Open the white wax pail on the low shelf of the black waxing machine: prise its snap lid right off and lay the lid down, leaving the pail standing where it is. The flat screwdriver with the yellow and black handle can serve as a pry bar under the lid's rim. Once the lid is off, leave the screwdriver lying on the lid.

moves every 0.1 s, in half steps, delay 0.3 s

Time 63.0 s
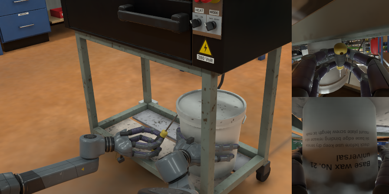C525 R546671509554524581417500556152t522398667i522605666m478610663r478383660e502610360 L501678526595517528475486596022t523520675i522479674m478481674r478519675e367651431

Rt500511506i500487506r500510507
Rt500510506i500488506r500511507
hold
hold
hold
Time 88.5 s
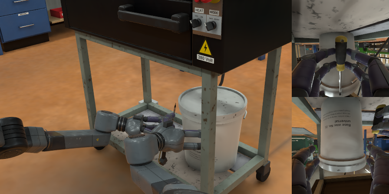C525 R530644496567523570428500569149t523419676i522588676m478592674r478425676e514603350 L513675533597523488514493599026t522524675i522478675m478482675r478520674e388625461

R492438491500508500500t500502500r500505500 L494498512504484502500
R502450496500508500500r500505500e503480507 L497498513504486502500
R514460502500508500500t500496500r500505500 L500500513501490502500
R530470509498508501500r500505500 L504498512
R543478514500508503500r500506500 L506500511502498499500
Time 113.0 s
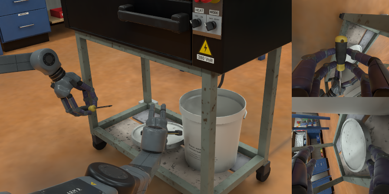C525 R503672539507539592497592461152t522413676i522588676m478588676r478413676e471613380 L432649548546587515546462580026t522524675i522479674m478482675r478520675e320577471

R500506497497500500500
R500502497494500502500
R496498498491500502500m500499500
R496498498490500500500e540478496
R499502496490500500500
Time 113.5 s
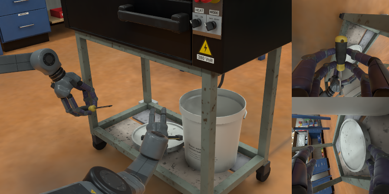C525 R503674538507540591497592460152t522413676i522588676m478588676r478413676e471615379 L432649548546587515546462580026t522524675i522479674m478482675r478520675e320577471

R499502496488498502500
R501498494486498501500
R504488489490500500500 L527512504502500506500
R507476484494502499500 L567534513501498514500
R497466477497502500500 L592546516501498520500
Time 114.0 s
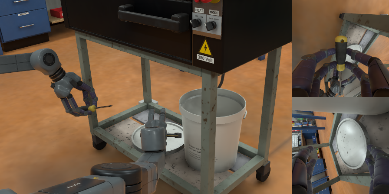C525 R501674537507549587497587451152t522413676i522588676m478587676r478413676e481606380 L432649548546587515546462580026t522524675i522479674m478482675r478520675e320577471

R490458469498504501500 L593546517504496520500
R488458456498508501500e565420476 L591544517505496519500e616526529
R486460444497510500500e559418471 L588544514505498519500
R486462432497512500500 L587542512504498517500
R490462424497512500500 L586542508503496516500
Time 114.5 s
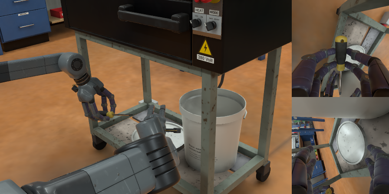C525 R502666530510551585494586449152t522413676i522588676m478587676r478413676e496592376 L451660552533593516550468581026t522524675i522479674m478482675r478520675e340586479

R493468418498512501500e551452446 L585542503504496515500
R498470414498512501500e551470439 L582538500506498513500
R500472418497510500500e544468444 L576536498504500512500
R501472428499508498500 L568530499503498510500
R500480430498508501500 L558530499503498507500
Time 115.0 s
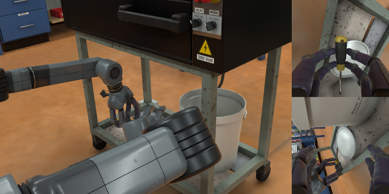C525 R500657509520553583487585449152t522413676i522588676m478587676r478413676e511573364 L474672554518597518552475581026t522524675i522479674m478482675r478520675e374591481

R502474423498510501500 L536514500504500505500
R503472415499510498500e534496431
R502472413499510498500e533500427
R503474418500510500500
R501480453 L503498500502500499500
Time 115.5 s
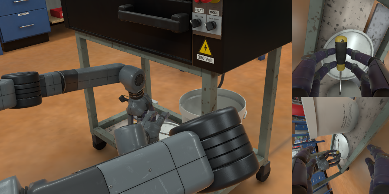C525 R501650486527554580482584449152t522413676i522588676m478587676r478413676e521565349 L487679554510598519554478581026t522524675i522479674m478482675r478520675e403592473

R500494487499502498500
hold
hold
L502516506503500497500
L503534513503500495500
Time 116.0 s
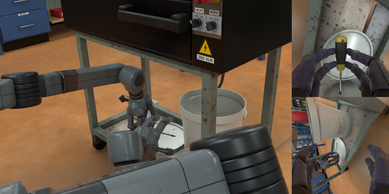C525 R501646472532554578479584450152t522413676i522588676m478587676r478413676e527564335 L488679554511597520554477581026t522524675i522479674m478482675r478520675e402592473

L503534510502500496500
L502524506
L501516502502500499500
L500514500
L500508500
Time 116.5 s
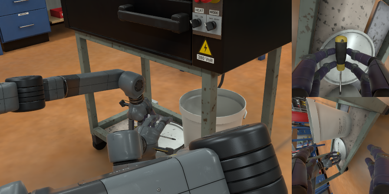C525 R501646472532554578480584450152t522413676i522588676m478587676r478413676e527564336 L488686556513597522553475581026t522524675i522479674m478482675r478520675e407594470

hold
hold
hold
L500500500t500488496i500520492m500517493r500483494
L501502502t500499500i500501500m500501500r500499500
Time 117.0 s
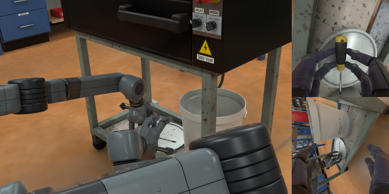C525 R501646472532554578480584450152t522413676i522588676m478587676r478413676e527564336 L488688556513597522553474581026t522524675i522479674m478482675r478520675e408595469

Lt500502500i500499500m500499500r500501500
L500498500t500503500i500498500m500498500r500502500
Lt500503500i500497500m500497500r500503500
L500498500t500508500i500492500m500488500r500510500
L500498500t500516501i500483501m500479500r500519500
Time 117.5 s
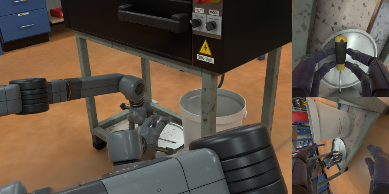C525 R501646472532554578480584450152t522413676i522588676m478587676r478413676e527564336 L488688556513597522553474581031t522526675i522476675m478479676r478523676e408595469

L500496500t500524501i500476501m500473500r500525500
L498490501t500527500i500472500m500468499r500528500
L497486500t500518500i500476500m500469499
L499476498t500508500i500483499m500474498r500512500
L503462500502500499500i500494500m500489499
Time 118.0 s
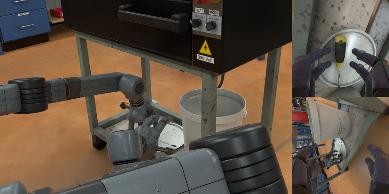C525 R501646472532554578480584450152t522413676i522588676m478587676r478413676e527564336 L489687556513597522553474581069t522547676i522458676m478459676r478543676e408595469

L509448505506504488500i500499500m500502500
L518444509510508477500i500502500m500508501r500501500
L524450511513508472500
L532456510512510470500m500504501
L537468511512510470500
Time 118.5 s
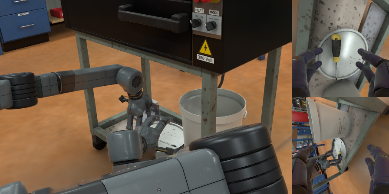C525 R501646472532554578480584450152t522413676i522588676m478587676r478413676e527564336 L491676558522594526553466578101t522559676i522439676m478436675r478559676e394592476

L543476512513510469500m500501500
L546478512513510469500
L546478512513510469500
L547480511513510469500
L549482509515510470500
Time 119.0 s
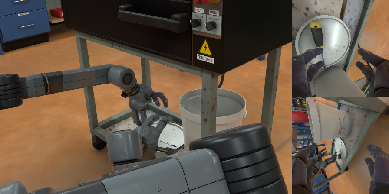C525 R501646472532554578480584450152t522413676i522588676m478587676r478413676e527564336 L503666561550580534546443568100t522559676i522440676m478440676r478559676e384596478

L549486507515510470500
L551488503513510469500
L551494503515510470500
L550496501513508472500
L549498497511506473500
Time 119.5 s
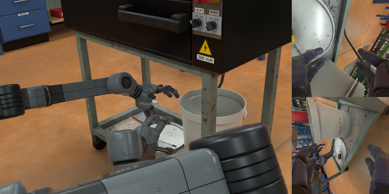C525 R501646472532554578480584450152t522413676i522588676m478587676r478413676e527564336 L517660563573558536534424555100t522559676i522440676m478440676r478559676e387605474

L547500495513506474500
L545504492511504478500
L540508489509502482500
L530504489507502489500
hold
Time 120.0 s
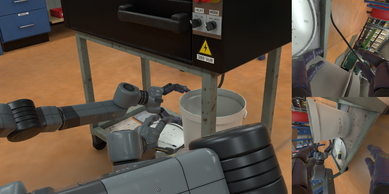C525 R501646472532554578480584450152t522413676i522588676m478587676r478413676e527564336 L531658562587536535518413545100t522559676i522440676m478440676r478559676e403613462

hold
hold
hold
hold
L503500497
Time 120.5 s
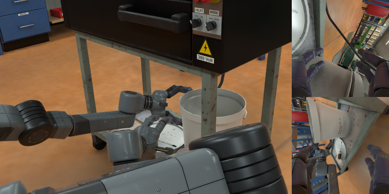C525 R501646472532554578480584450152t522413676i522588676m478587676r478413676e527564336 L534659561589531535515411542100t522559676i522440676m478440676r478559676e410613459

hold
hold
hold
L505500496
L509500492
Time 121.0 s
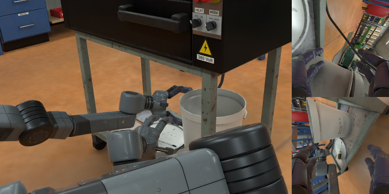C525 R501646472532554578480584450152t522413676i522588676m478587676r478413676e527564336 L535659561589531535515411542100t522559676i522440676m478440676r478559676e410613459

L511500491
L508498491
L504498489
L497500487
L495502484
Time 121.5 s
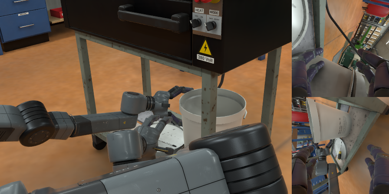C525 R501646472532554578480584450152t522413676i522588676m478587676r478413676e527564336 L537659559589531535515411542100t522559676i522440676m478440676r478559676e410613458

L495500481
L493500482
L493500482
L493498482
L494498479m500498500
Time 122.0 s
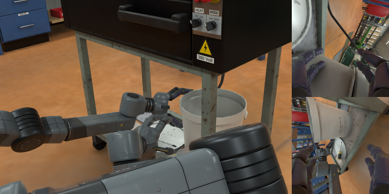C525 R501646472532554578480584450152t522413676i522588676m478587676r478413676e527564336 L535659555588531535515410542100t522559676i522440676m478442676r478559676e402619459

L493498482
L493500482
L493500482
L495500484m500497501
L497500490
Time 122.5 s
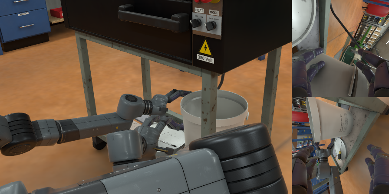C525 R501646472532554578480584450152t522413676i522588676m478587676r478413676e527564336 L534659551588531535515410542100t522559676i522440676m478441676r478559676e395622460

hold
Lm500497500
hold
L496498501m500497499
L479496509497498500500
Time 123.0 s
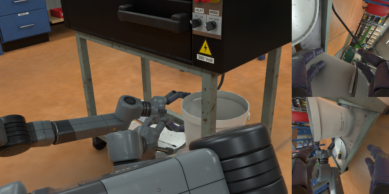C525 R501646472532554578480584450152t522413676i522588676m478587676r478413676e527564336 L533659548588531535515410542100t522559676i522440676m478441677r478559676e391624461

L455494518
L436490516494496499500m500501500
L425488506490494500500m500502500
L418482494488492502500e398482526
L412480486487492503500e394480519
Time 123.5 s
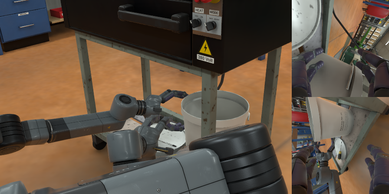C525 R501646472532554578480584450152t522413676i522588676m478587676r478413676e527564336 L524658550588532536514412545100t522559676i522440676m478438676r478559676e381623464

L407478483486492501500e388462521
L404478477486492501500e387442522
L404482470486492501500
L404486467484490503500
L406488463484490503500
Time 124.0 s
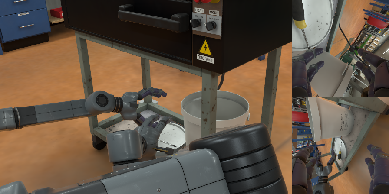C525 R501646472532554578480584450152t522413676i522588676m478587676r478413676e527564336 L499653547584538540510418556100t522559676i522440676m478440676r478559676e351613471

L407488462484492503500
L406490460484492503500
L406488460487492503500
L407488462487492503500
L413490462484490503500
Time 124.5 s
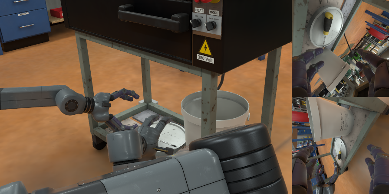C525 R501646472532554578480584450152t522413676i522588676m478587676r478413676e527564336 L472651537579545542505427568100t522559676i522440676m478440676r478559676e325594470

L443494474
hold
hold
hold
hold
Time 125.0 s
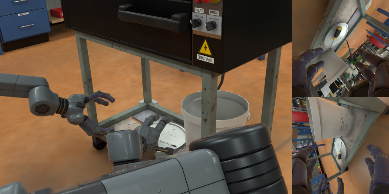C525 R502646472532554578480584450152t522413676i522588676m478587676r478413676e527564336 L454649530576550543501433575100t522559676i522440676m478440676r478559676e313573467

L500498500
hold
hold
hold
hold
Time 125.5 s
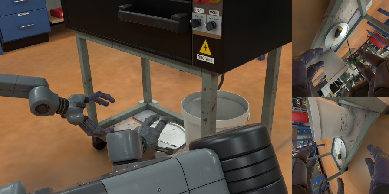C525 R501646472532554578480584450152t522413676i522588676m478587676r478413676e527564336 L454649530576550543502433575100t522559676i522440676m478440676r478559676e313573467

hold
hold
hold
hold
hold
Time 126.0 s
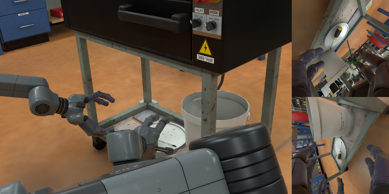C525 R501646472532554578480584450152t522413676i522588676m478587676r478413676e527564336 L454649530576550543502433575100t522559676i522440676m478440676r478559676e313573467

hold
hold
hold
hold
hold
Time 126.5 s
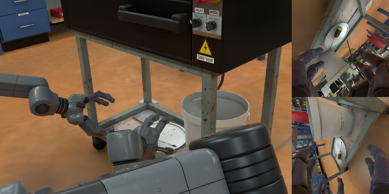C525 R501646472532554578480584450152t522413676i522588676m478587676r478413676e527564336 L454649530576550543502433575100t522559676i522440676m478440676r478559676e313573467

done
